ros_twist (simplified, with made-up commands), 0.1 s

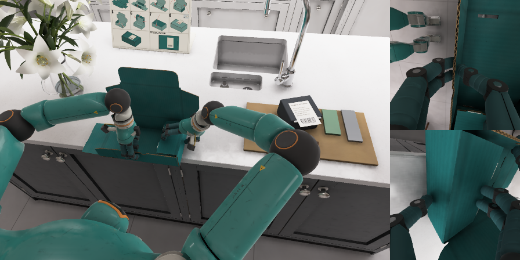R 504 -110 59, 11 58 -81, -19 81 56, 70, tips 0 -44 146, 12 46 147, -12 41 146. L 420 26 62, -14 -1 -99, 99 -1 -14, 0, tips 0 9 145, 12 -5 146, -12 -5 146. Base. Camera -17 -295 824, 59 13 -80, 15 -99 -5

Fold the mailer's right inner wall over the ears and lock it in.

right_twist: {linear: {x: -0.028, y: 0.007, z: -0.017}, angular: {x: -0.12, y: 0.14, z: -0.32}}
right_gripper: {position: 0.059}
right_thumb: {thumb_x: 0.000, thumb_y: 0.000, thumb_z: 0.000}
right_index: {index_x: 0.000, index_y: 0.000, index_z: 0.000}
right_middle: {middle_x: 0.000, middle_y: 0.000, middle_z: 0.000}
left_twist: {linear: {x: 0.000, y: 0.000, z: 0.000}, angular: {x: 0.00, y: 0.00, z: 0.00}}
left_gripper: {position: 0.000}
left_thumb: {thumb_x: 0.000, thumb_y: 0.000, thumb_z: 0.000}
left_index: {index_x: 0.000, index_y: 0.000, index_z: 0.000}
left_middle: {middle_x: 0.000, middle_y: 0.000, middle_z: 0.000}
cmd_vel: {linear: {x: 0.000, y: 0.000}, angular: {z: 0.00}}
